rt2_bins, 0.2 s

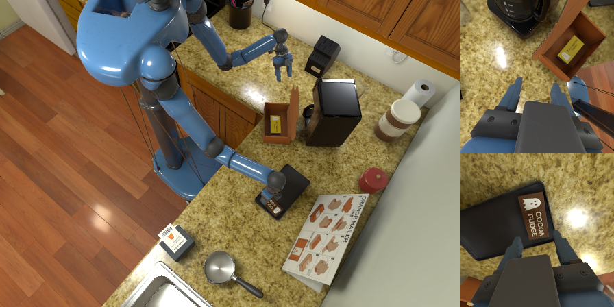R 588 -390 80, 0 0 -100, -60 -80 -1, 65. L 544 273 186, 30 -37 -88, -75 -66 2, 60. Base. Camera 476 -874 1458, -8 44 -90, 97 22 2

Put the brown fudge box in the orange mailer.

0 139 120 109 126 128 128 78 128 128 128 128 128 128 92 128 128 128
